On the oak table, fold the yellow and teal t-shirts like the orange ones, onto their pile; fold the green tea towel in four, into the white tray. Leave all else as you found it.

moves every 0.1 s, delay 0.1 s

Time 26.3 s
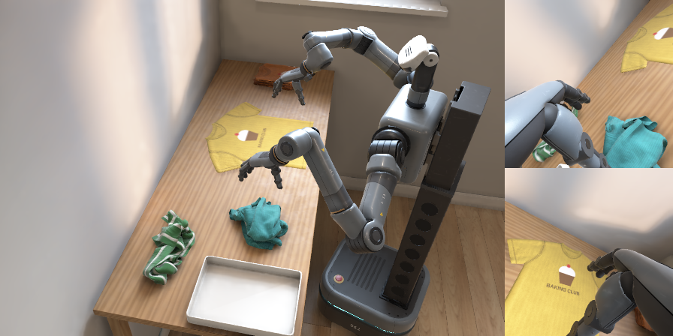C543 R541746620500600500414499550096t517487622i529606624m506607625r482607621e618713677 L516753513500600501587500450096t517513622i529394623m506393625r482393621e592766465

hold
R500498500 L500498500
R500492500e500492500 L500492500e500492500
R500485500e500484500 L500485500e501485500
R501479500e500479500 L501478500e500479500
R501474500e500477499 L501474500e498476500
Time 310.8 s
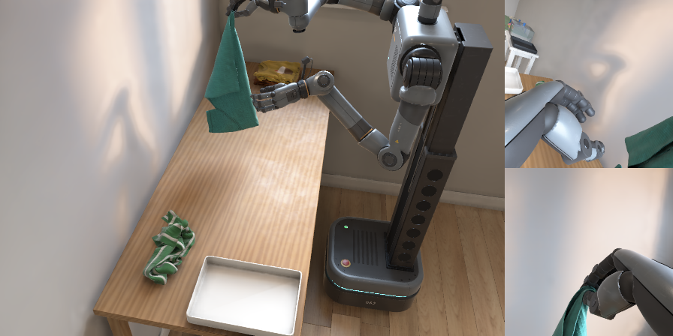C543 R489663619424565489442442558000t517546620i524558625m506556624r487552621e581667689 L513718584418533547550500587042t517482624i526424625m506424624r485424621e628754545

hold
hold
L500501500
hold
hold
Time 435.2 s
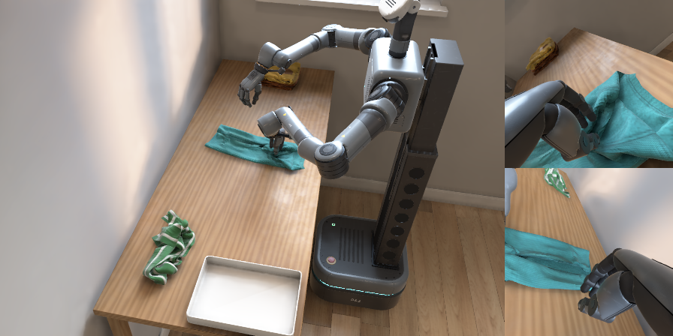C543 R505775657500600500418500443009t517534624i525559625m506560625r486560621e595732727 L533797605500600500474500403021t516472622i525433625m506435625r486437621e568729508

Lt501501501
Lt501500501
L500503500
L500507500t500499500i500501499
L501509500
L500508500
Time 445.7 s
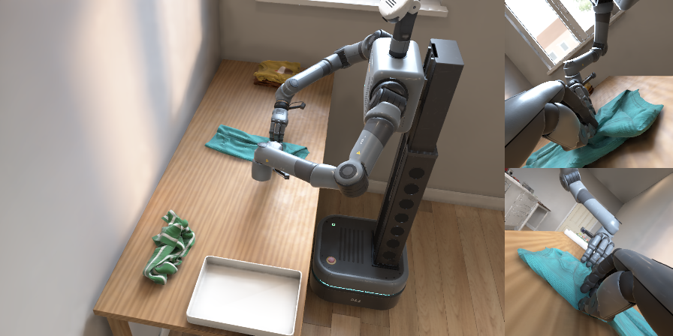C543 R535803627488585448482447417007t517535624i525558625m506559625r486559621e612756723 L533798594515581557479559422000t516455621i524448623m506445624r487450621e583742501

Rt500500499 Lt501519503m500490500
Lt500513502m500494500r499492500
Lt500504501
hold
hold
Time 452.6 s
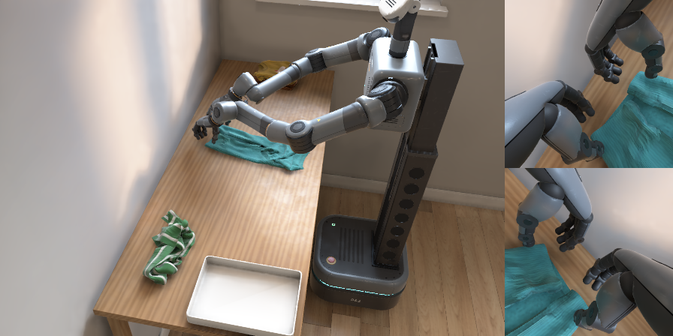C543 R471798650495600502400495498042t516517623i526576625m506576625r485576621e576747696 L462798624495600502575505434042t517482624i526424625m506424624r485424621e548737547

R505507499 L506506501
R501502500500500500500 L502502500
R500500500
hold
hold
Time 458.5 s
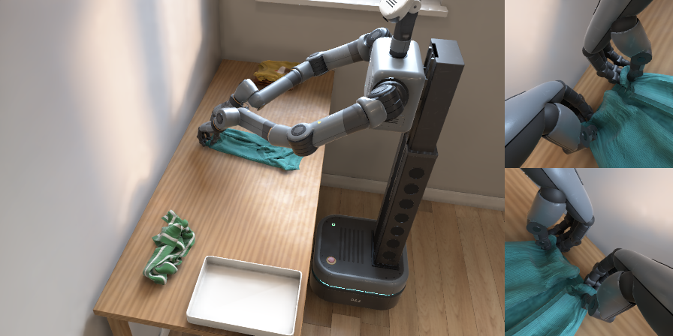C543 R472804649495600502400495499004t518541621i525560624m506563624r486559621e577750694 L464804625495600502575505435004t518458621i525439624m506437624r486441621e549741548

Rm500499500
R500504500t500503500i500496499m500497499r500499500 Lt500496499i500505499m500503499r500501500
Rt501510497i499493498m500495499 Lt501489496i499509497m500505498
Rt502519492i499487495m500493497 Lt502480491i499514495m500508497
Rt503524488i499484493m500491496r500499500 Lt503477488i499516493m500509496
Rt503525487i499483493m500490496 L499504500t503476488i499517494
R499503501r500499500 Li499517493m500509496r500501500
Ri499482492r500499500
Rt504525487m500490496r500499500 Lt503475487i499518493m500510497r500502500
Rr500499500
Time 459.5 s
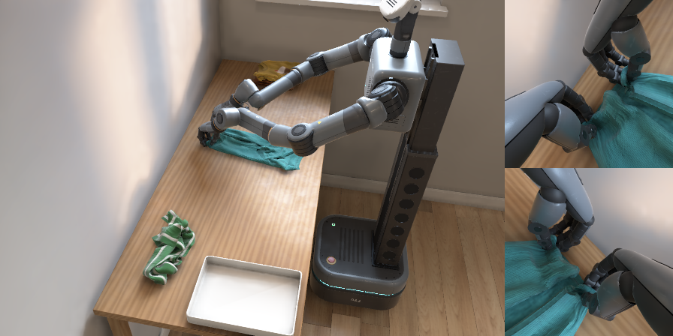C543 R473804649495600502400495499000t518544621i525559624m506561624r487556621e577750694 L464804624495600502575505435000t518456621i525440624m506439624r487444621e549741548

R499504500i498481492r500499500
Rm500489496 L499505499i498519492m500511495r500501500
Rr500499500
Lt504474486
Rt504526486
Lm500511496
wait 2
R501492499501500502500 L500493497500500502500
R503480498503500505500 L502481494501501505500
R505473496503499507500 L504473492503500507500r500501500
R508472493503499508500i498480492 L507472491503500508500i498520492m500509496
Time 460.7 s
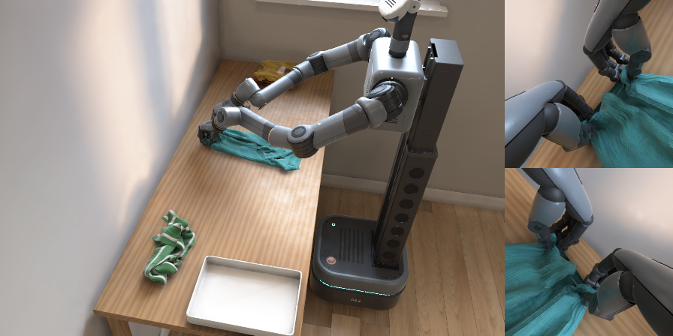C543 R473801649491600504400491499000t518544621i525559624m506560624r487555621e578750696 L464801623491600503575508434000t518455621i525440624m506442624r487445621e550740544

R510472493503500509500 L509472491503500509500
R511474491503499509500r500499500 L511474491503499509500
R512476491503499508500m500489495 L512476491503499508500t504474486
R513478490503499508500e504499508 L513478490503499508500
R514479489503499508500 L516479489503499508500r500501500
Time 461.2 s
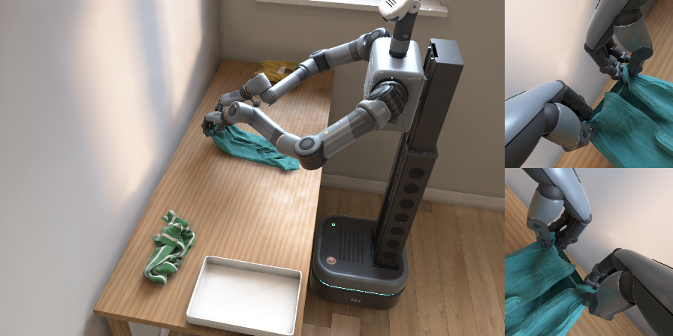C543 R478786645475597509403476496000t518544621i525559625m506560624r487554621e582750702 L468786619475597508573524436000t517455621i525440624m506442624r487446621e556741530

R516480489503499507500 L518481489503500507500
R518482489503499507500 L518482489502500507500
R519483489503499507500 L520483488502499507500
R521485488503500507500 L522485488503499507500i498521491
R521487488502500506500 L522487489502499507500e518501480
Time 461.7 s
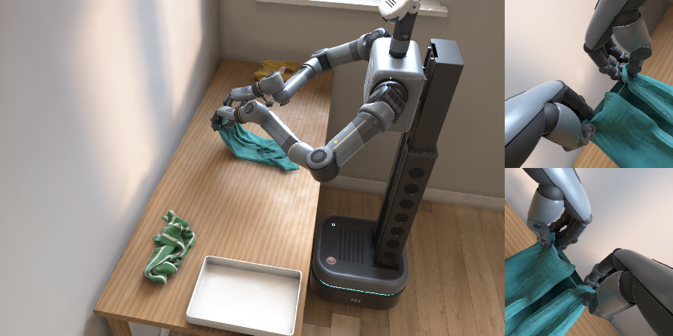C543 R486775639461591513408462493000t518544621i525559625m506560624r487554621e584751705 L478775613462592512569537439000t517455621i525440625m506442624r487447621e565743518

R514492492501499504500 L514492493501500504500e511499488
Lm500510495e504500496
hold
hold
hold
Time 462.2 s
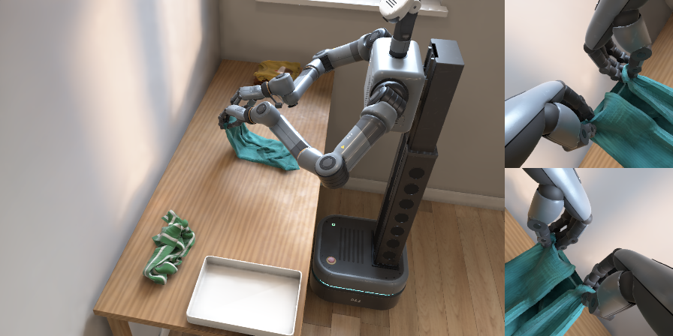C543 R492771636455588514410456491000t518544621i525559625m506560624r487554621e586753706 L484771610456589514567543440000t517455621i525440625m506442624r487447621e570744512

L501500499
R502499499
L500501499
L500501499
hold
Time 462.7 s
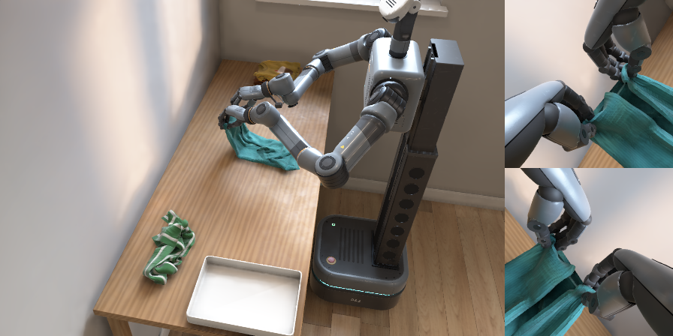C543 R492771636456588514410456491000t518544621i525559625m506560624r487554621e586753706 L484772610456589514567543440000t517455621i525440625m506442624r487447621e570744512

hold
B499500500
B490500500
B476500500
B462500500
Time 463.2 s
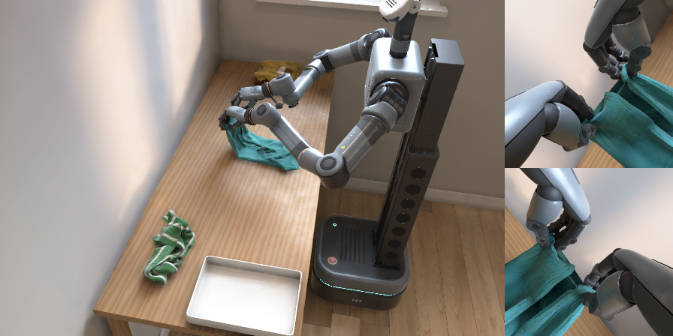C543 R494772636456589514410457492000t518544621i525559625m506560624r487554621e588753705 L485773609457589514567543440000t517455621i525440625m506442624r487447621e572744512

B457500501
B461500501
B475500501
hold
hold
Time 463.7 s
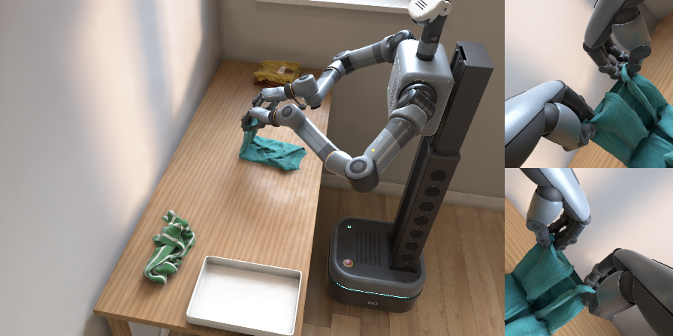C543 R514770632455588514411456491000t518544621i525559625m506560624r487554621e606753702 L506771605455588514567544440000t517455621i525440625m506442624r487447621e591744508

hold
hold
hold
hold
hold
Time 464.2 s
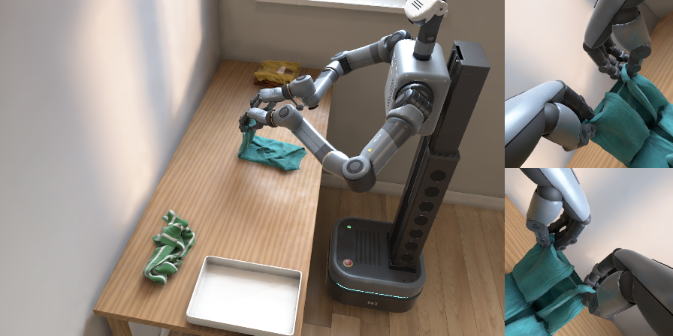C543 R513771632455588514411456491000t518544621i525559625m506560624r487554621e606753702 L504771606456589514567543440000t517455621i525440625m506442624r487447621e590744509

hold
hold
hold
hold
hold
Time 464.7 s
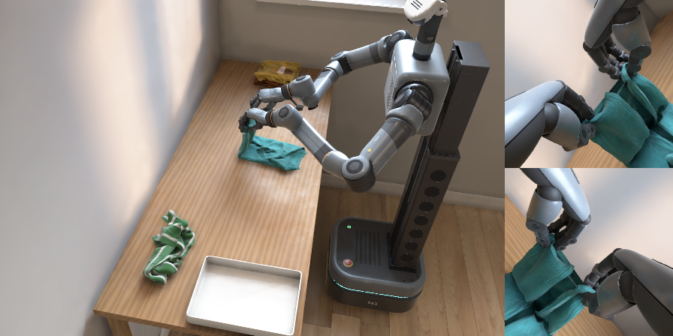C543 R512771632456588514410456491000t518544621i525559625m506560624r487554621e606753702 L504772606456589514567543440000t517455621i525440625m506442624r487447621e590744509

hold
R508500494501500504500 L508500494501500504500
R517500488503501507500 L517499489503501507500
R522500485503501509500i498479491 L521499486503501509500
R522500485503501509500 L521499486503501509500
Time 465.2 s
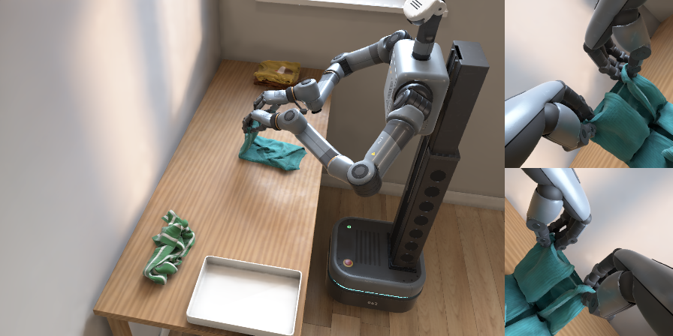C543 R516771629450585517414451491000t518544621i525560625m506560624r487554621e607754701 L508771603450585517564549440000t517455621i525440625m506442624r487447621e595746506

R520502488503501509500 L520501489503501509500
R519502489503501508500t504526486e503506496 L518503490503501509500
R519504490503501507500e502505497 L519504491503500507500
R519504491502501506500 L520504491502500506500
R520507491502501505500 L520507491502500505500
